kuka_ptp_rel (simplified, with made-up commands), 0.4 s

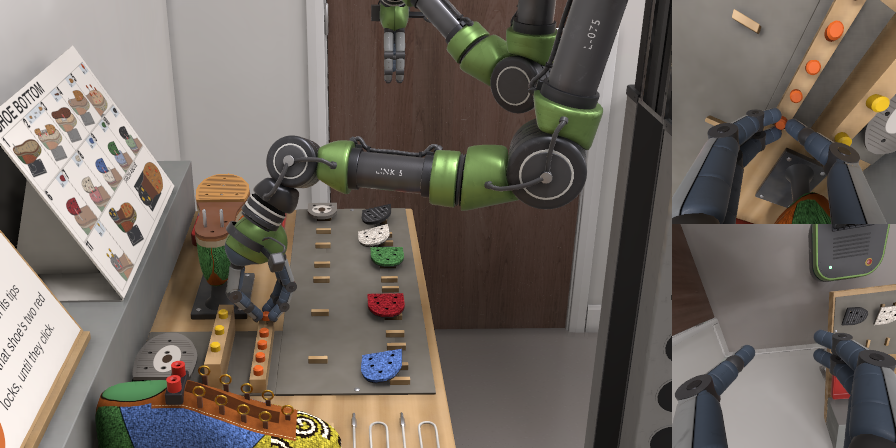R joints 41 -5 133 -30 -98 -142, 304 -490 244, 0 0 -100, 3 100 0, 65, tips 0 -41 146, 12 40 146, -12 40 146. L joints -13 4 88 -23 -62 -140, 537 149 47, -4 -2 -100, 93 37 -4, 3, tips 0 10 145, 12 -11 147, -12 -9 147. Torso joints 780. Base. Camera 424 1307 710, 0 -91 -41, -100 1 -1

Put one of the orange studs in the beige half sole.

R: GRIP(64.1)
L: PTP_REL {A1 0.01, A2 -0.05, A3 1.07, A4 0.22, A5 -0.94, A6 -0.46}
L: GRIP(0.0)
